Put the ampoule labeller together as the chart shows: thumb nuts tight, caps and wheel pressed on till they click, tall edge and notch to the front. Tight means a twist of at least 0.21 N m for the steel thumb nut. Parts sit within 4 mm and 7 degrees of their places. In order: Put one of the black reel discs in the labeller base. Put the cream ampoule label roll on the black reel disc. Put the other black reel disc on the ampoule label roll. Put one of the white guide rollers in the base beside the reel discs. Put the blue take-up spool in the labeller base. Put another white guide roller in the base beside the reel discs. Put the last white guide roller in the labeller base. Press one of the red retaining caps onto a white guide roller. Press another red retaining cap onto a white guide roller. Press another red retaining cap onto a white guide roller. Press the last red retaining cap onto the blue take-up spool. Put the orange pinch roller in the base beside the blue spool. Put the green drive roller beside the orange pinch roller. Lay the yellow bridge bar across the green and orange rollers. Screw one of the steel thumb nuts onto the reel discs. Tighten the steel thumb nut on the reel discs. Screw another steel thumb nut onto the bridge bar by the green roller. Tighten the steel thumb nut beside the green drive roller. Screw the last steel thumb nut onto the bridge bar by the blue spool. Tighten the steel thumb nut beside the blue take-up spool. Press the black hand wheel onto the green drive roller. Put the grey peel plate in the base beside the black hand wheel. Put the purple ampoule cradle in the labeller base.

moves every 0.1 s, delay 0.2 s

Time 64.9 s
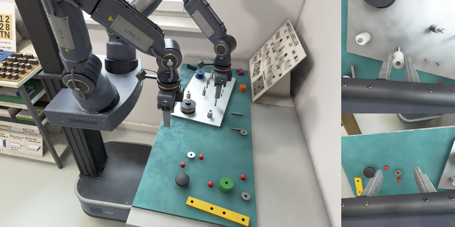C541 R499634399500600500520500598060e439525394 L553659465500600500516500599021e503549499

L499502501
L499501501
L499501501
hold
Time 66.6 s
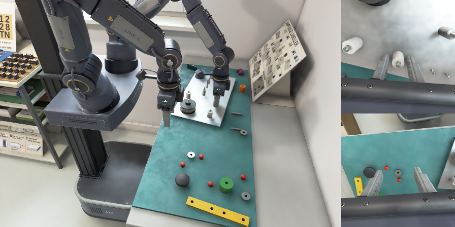C541 R499634399500600500520500598060e439525394 L552670465500600500516500599033e507555496

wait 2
R504511495500500500466 L499488501500500500504
R509525488 L498477503
R516541480 L493471515
R520552475 L486471531
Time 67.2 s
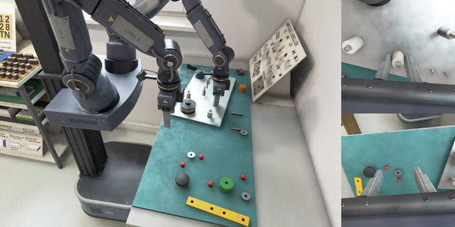C541 R500636398500600500520500598060e441525394 L552669465500600500516500599028e507555496

R519554475 L480472545
R517551476 L475472555
R513537483 L473475558
R508526490 L472477560
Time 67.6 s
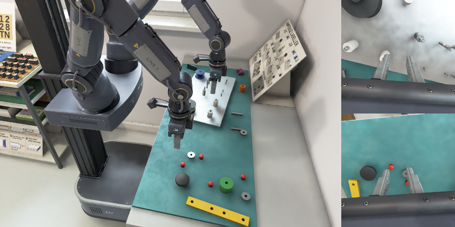C541 R508657388499600500520500598026e462534389 L547657476500600500516500599032e500543507

R503512496 L472479561
L472480562
L472480562
R500499501 L472481561
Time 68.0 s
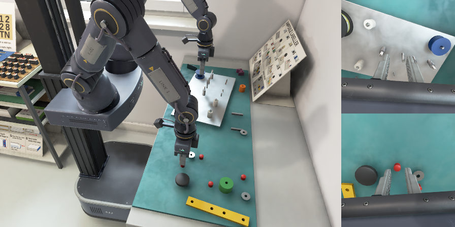C541 R511669383499600500520500598026e472542386 L536647501500600499516500599032e487531525

L473483560
L473484561
L473485559
L476487552
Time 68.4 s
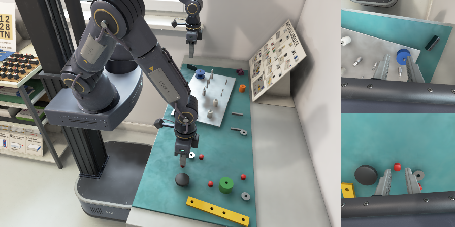C541 R512669383500600500520500598026e472542386 L525639526500600499516501599032e471525541

L481492540
L488497527
L494499513
L498499504
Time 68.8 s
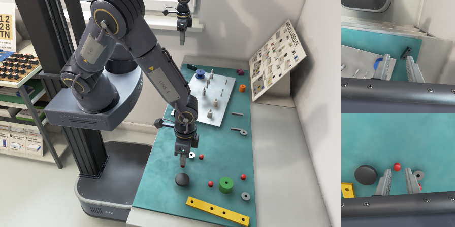C541 R512668383500600500520500598026e472542386 L515634548500600499516501599032e456524549

hold
hold
hold
R498508499
R497516499
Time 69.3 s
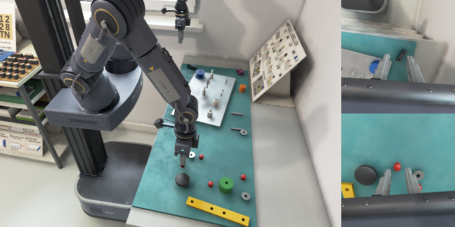C541 R512669383500600500520500598026e472542386 L514634551500600500516500599032e455524550

R498518499
R499513500
R499507500
hold
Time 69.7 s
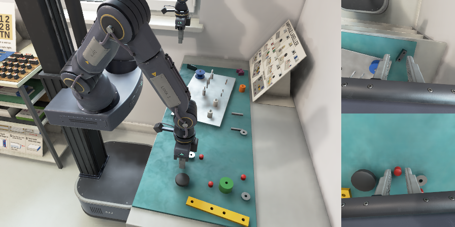C541 R511674383500600500520500598026e475546385 L514634551500600500516500599032e455524550

hold
R499499500500500499473
hold
R499500500500500500500
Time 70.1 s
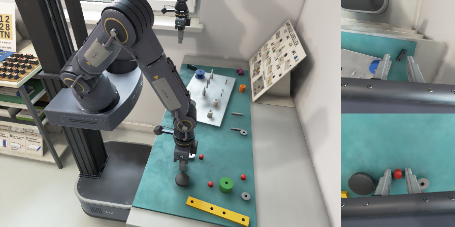C541 R511676383500600500520500598026e477547385 L514634551500600500516500599032e455524550

hold
hold
hold
hold
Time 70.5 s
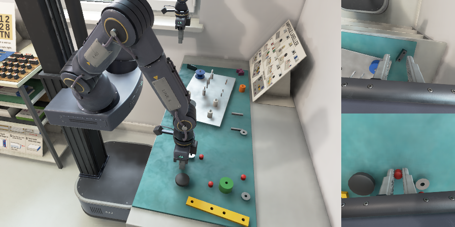C541 R511676383500600500520500598015e477547385 L514634551500600500516500599032e455524550

hold
R500490504e493495500
R501481511
R502476528
R504475546
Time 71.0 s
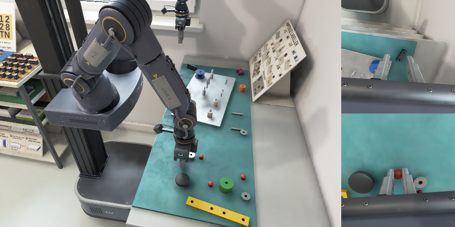C541 R511673384500600500520500598015e476546385 L514634551499600500516500599032e455524550

R505478557
R506481562
R505483563
R506485563
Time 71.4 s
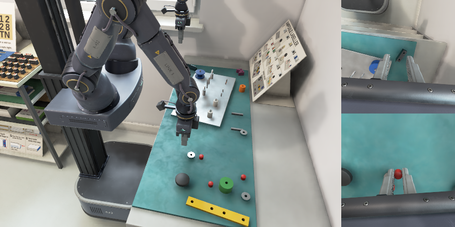C541 R514664404500600499520501598015e473539395 L514634551500600500516500599032e455524550

R506487564
R506488564
R506489565
R506491564
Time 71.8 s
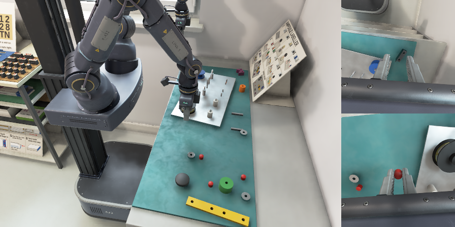C541 R517658431500600499520501598015e475535410 L514634551500600500516500599032e455524550

R506494566
R506497564501500500500
R506501560
R505506555
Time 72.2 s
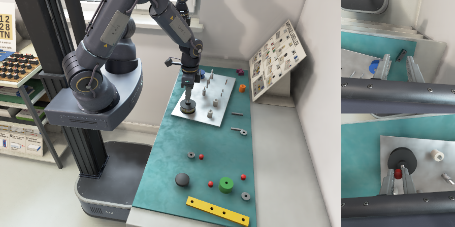C541 R520655459500600499520501598015e478536427 L514634552500600500516500599032e455524550

R503512539
R501515524
R501511509
R500505502
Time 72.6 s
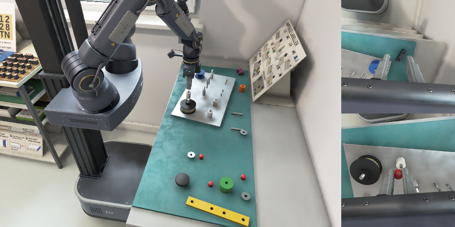C541 R522658479500600499520501598015e482542442 L514634552500600500516500599032e455524550

hold
R499500499
hold
hold
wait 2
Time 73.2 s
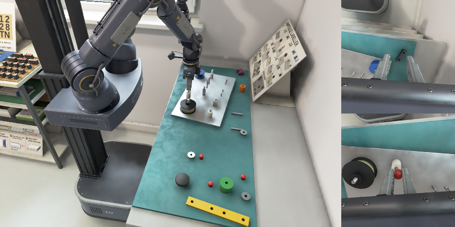C541 R522661481500600500520500598015e484544444 L514634552500600500516500599032e455524550

R499499498
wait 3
R498501498
R497502497
R498503498
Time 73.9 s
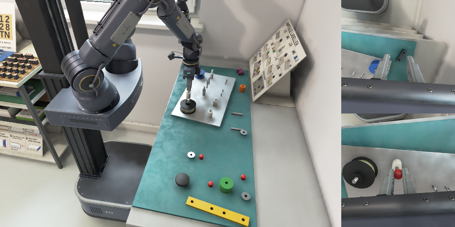C541 R522661481500600500520500598015e484544444 L514634552500600500516500599032e455524550

R499504499
R499504499
R499502499
R499501499
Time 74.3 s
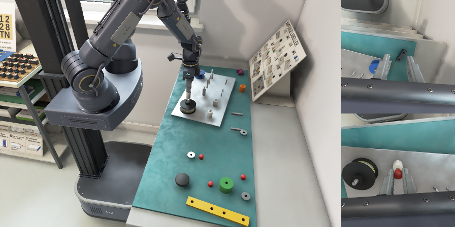C541 R522662480500600500520500598015e484545444 L514634552500600500516500599032e455524550

R499501499
hold
hold
hold
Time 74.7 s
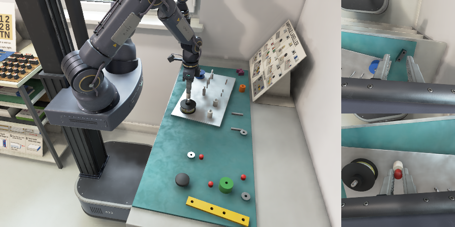C541 R522663480500600500520500598015e485545445 L514634552500600500516500599032e455524550

R499502499
R499504499
R499505499
R499504500
R499505500
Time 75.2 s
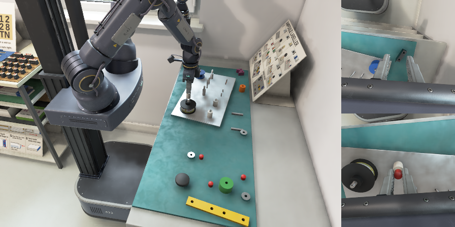C541 R522664480500600500520500598015e485546445 L514634552500600500516500599032e455524550

R499506499
hold
hold
hold
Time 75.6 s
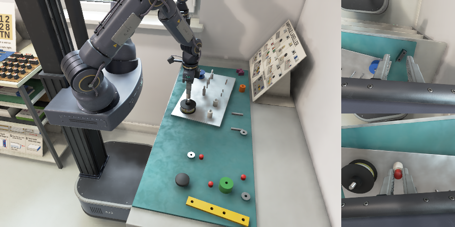C541 R522665480500600500520500598015e485546445 L514634552500600500516500599032e455524550

R499502499
R499499499
hold
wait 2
R499498499
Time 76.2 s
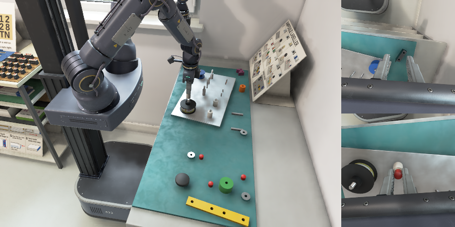C541 R522665480500600500520500598015e485546445 L514634552499600500516500599032e455524550

hold
hold
R499499499
R499500499500500500514
R499500499500500500507
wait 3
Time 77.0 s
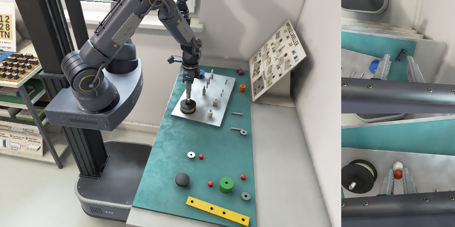C541 R522665480500600500520500598018e485546445 L514634552500600500516500599032e455524550

hold
R499498500500500500504
R499490499e499496494
R499482495500500500505
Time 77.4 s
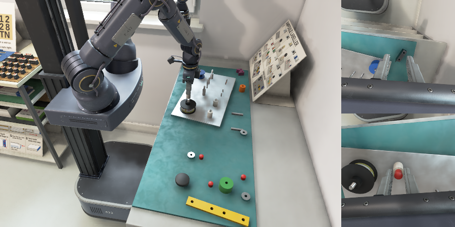C541 R522665480500600500520500598022e485546445 L514634552500600500516500599032e455524550

R501480480
R502482463
R504487448
R504492440
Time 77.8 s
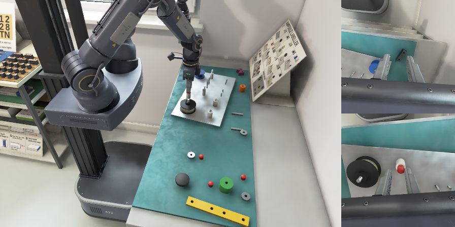C541 R522659477500600500520500598027e484542441 L514634552500600500516500599032e455524550

R504495436
R504498435
R504500436
R505502437
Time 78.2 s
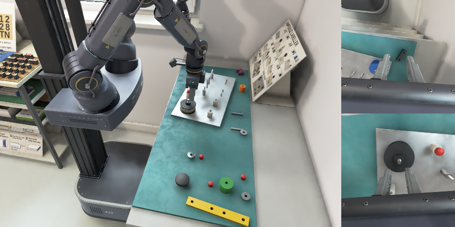C541 R524655453500600500520500598027e481538424 L514634551500600500516500599032e455524550

R505504435
R505506436
R505509436
R504512439
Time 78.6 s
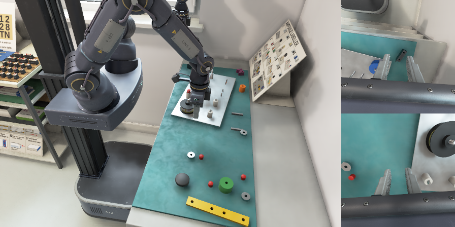C541 R526656426500600500520500598027e479538409 L514634551500600500516500599032e455524550

R504516444
R503519452
R502520468
R500516485
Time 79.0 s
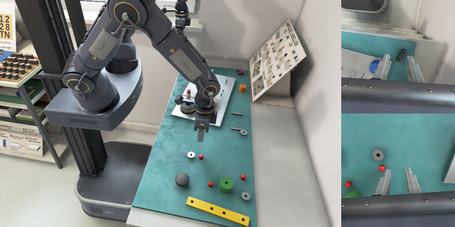C541 R528661400500600500520500598027e479542395 L514634551500600500516500599032e455524550

R500509495
hold
R499500500
hold
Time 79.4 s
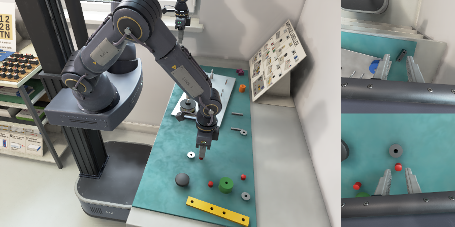C541 R529668391499600500520500598027e481547391 L514634551500600500516500599032e455524550

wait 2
R499499501
hold
R499499501
hold
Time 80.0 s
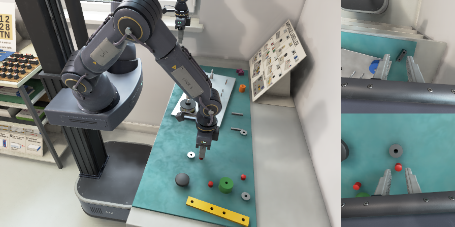C541 R529669391500600500520500598027e482547391 L514634551500600500516500599032e455524550

R499500500500500499500
hold
R499504500
R499512500
R499517500
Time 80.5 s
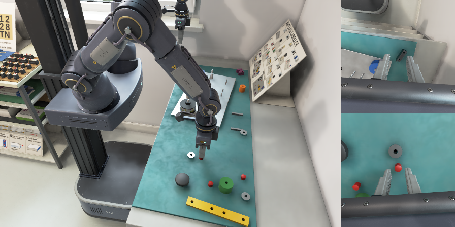C541 R529669391500600500520500598027e481547391 L514634551500600500516500599032e455524550

R499516500
R499510500
hold
R499500500
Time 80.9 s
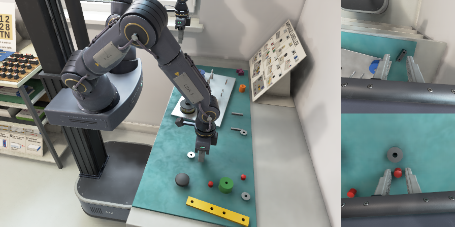C541 R529675391500600500520500598027e485551391 L514634551500600500516500599032e455524550

R499500501500500500473
hold
R500499500
hold
hold
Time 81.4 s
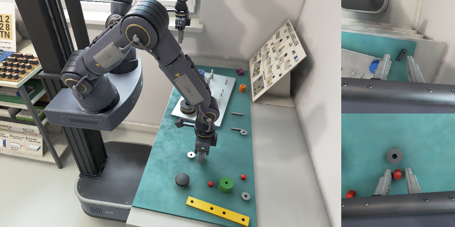C541 R529676391500600500520500598027e486552391 L514634551500600500516500599032e455524550

hold
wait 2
R500490503
R501479509
R505473526
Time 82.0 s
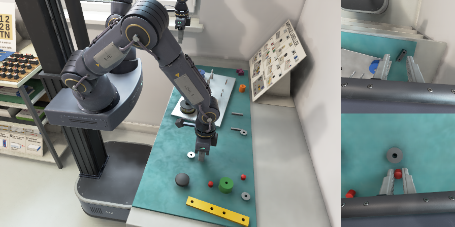C541 R529676391500600500520500598015e486552391 L514634551500600500516500599032e455524550

R510473543
R514476554
R515480558e505495528
R515485560
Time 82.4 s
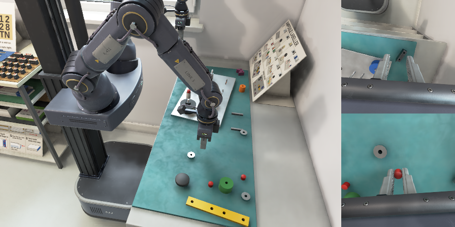C541 R531666402500600500520500598015e483546397 L514634551500600500516500599032e455524550

R514488559
R514491557
R513495553
R510501540
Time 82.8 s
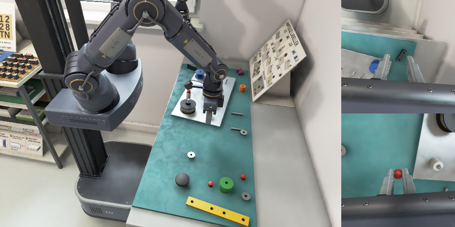C541 R538659427500600499520500598015e486544410 L514634551500600500516500599032e454524550

R506505525
R502506512
R500504503
hold
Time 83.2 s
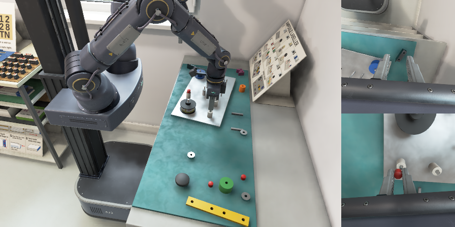C541 R543659444500600499520501598015e490547421 L514634552500600500516500599032e455524550

hold
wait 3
R499500498
hold
hold
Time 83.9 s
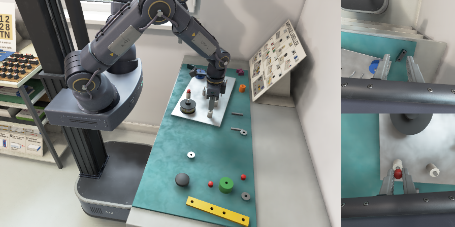C541 R543660445500600500520500598015e491548422 L514634552500600500516500599032e454524550

hold
R499500500
R498502500
R498503500
R499504500
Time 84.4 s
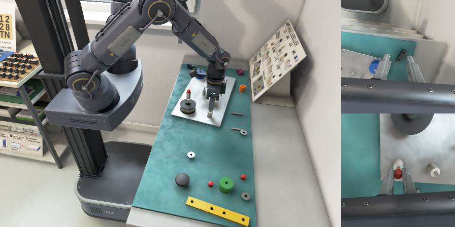C541 R543661445500600500520500598015e491548421 L514634552500600500516500599032e455524550

R499504500
R499503499
R499502499
hold
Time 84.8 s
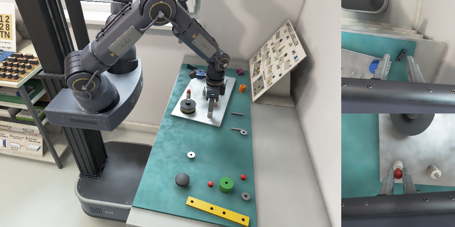C541 R543662445500600500520500598015e492549422 L514634552500600500516500599032e455524550

hold
hold
R499501500
R499503500
R499505500
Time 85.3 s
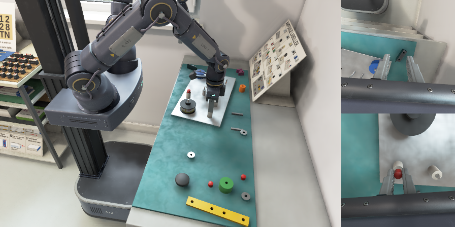C541 R543663445500600500520500598015e492549422 L514634552500600500516500599032e454524550

R499505500
R499505500
R499506500
hold
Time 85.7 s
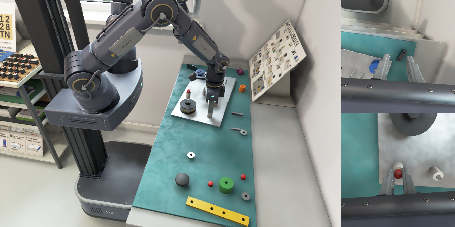C541 R543665445500600500520500598015e493550422 L514634551500600500516500599032e455524550

R499505500
hold
hold
R499502500
R499499500
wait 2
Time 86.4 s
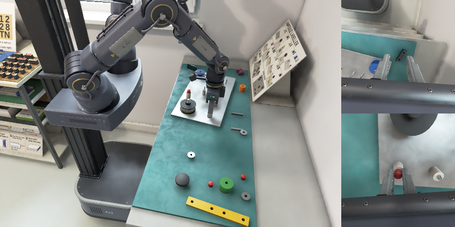C541 R543665445500600500520500598015e493550422 L514634551499600500516500599032e455524550

hold
hold
R499498500
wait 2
R499499500
R499500500500500500514
R499500500500500500507
hold
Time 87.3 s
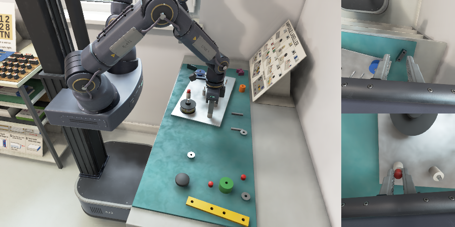C541 R543665445500600500520500598015e493550422 L514634551500600500516500599032e454524550

hold
R499498499501500500497
R499490498
R498482494500500500505
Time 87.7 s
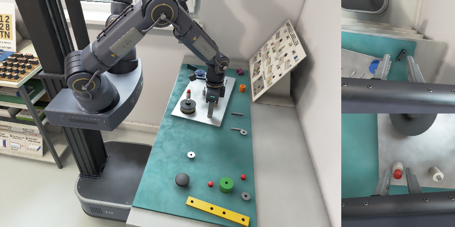C541 R543665445500600500520500598024e493550422 L514634552500600500516500599032e454524550

R496481478
R494486459
R493493443
R493498436
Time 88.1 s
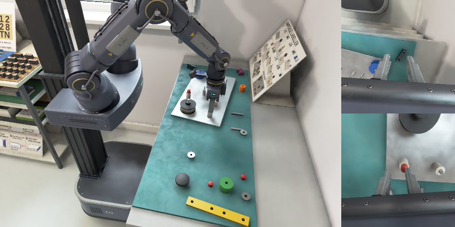C541 R542659439500600500520500598027e490547419 L514634552500600500516500599032e454524550

R492501433
R491503432
R492506435
R492508434
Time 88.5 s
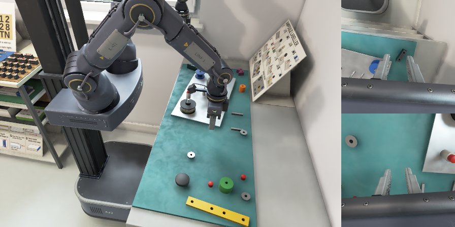C541 R539658412500600500520500598027e484544404 L514634551500600500516500599032e455524550

R492509435
R492510435
R492512438
R493513446
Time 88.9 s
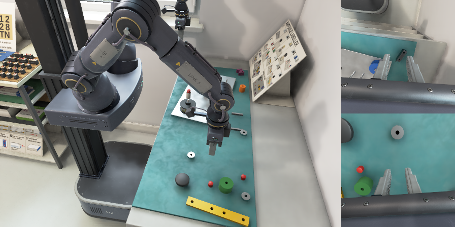C541 R536662384500600500520500598027e481547390 L514634551500600500516500599032e455524550

R495513461
R497511478
R498507490
hold
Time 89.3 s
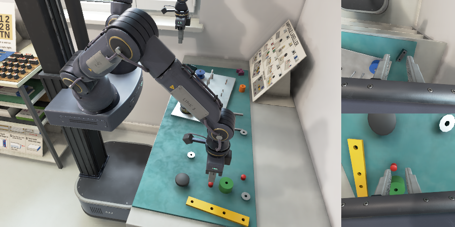C541 R534667364500600501520499598027e479554380 L514634551500600500516500599032e454524550

hold
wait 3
R500499501
hold
R500499501
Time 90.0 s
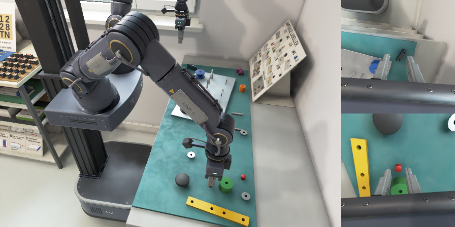C541 R533669363500600500520500598027e480555378 L514634551500600500516500599032e454524550

hold
hold
R499508500
R499516500
R499517500
